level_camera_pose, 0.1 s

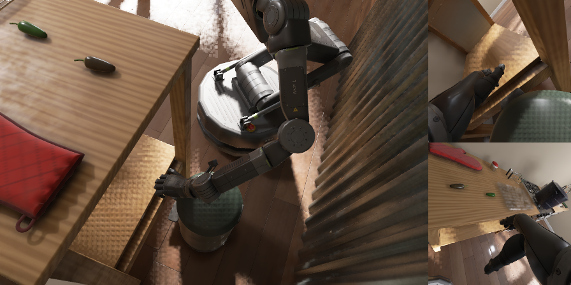R -119 305 731, 0 100 0, -92 0 -39, 96, tips 15 -12 123, 21 106 124, 4 106 125, -13 107 122, -28 104 102. L -69 988 353, -12 99 -3, 91 10 -41, 0, tips 64 -96 80, 23 -80 105, 5 -85 111, -13 -79 105, -32 -68 91. Camera 1367, 7 86 50, 100 -8 0
R470576433500600500408500461096t500500500i500500500m500500500r500500500l500500500 L483747338488599497591510459000t500500500i500500500m500500500r500500500l500500500

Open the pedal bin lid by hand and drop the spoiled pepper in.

Lt501500500l500499500
